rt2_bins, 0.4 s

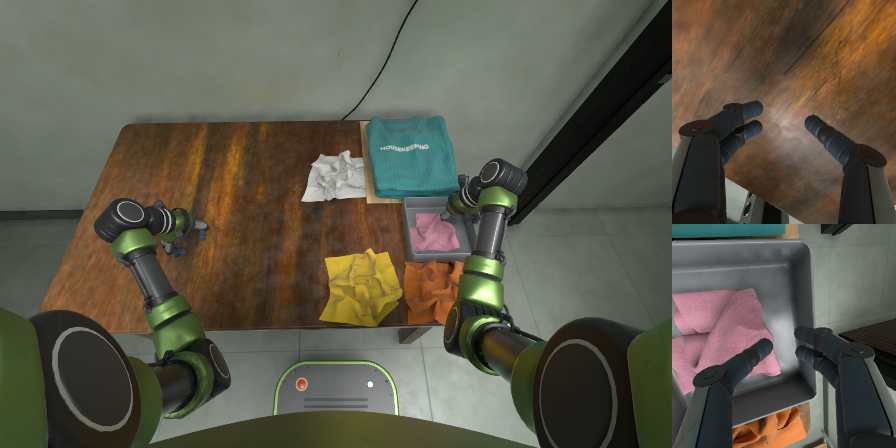R 560 -369 79, 13 -28 -95, -1 -96 29, 22, tips 0 -20 146, 12 19 147, -12 19 147. L 479 403 92, 8 9 -99, 60 -80 -2, 44, tips 0 31 146, 12 -30 147, -12 -30 147. Base. Head 0 60. Camera 100 0 859, 50 0 -87, 0 -100 0

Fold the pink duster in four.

0 139 138 149 142 126 130 209 128 128 128 128 128 128 128 128 128 128 128 128 128 128 128 166 128 128 128 128 128 128 128 128 128 128 128 128 128 128
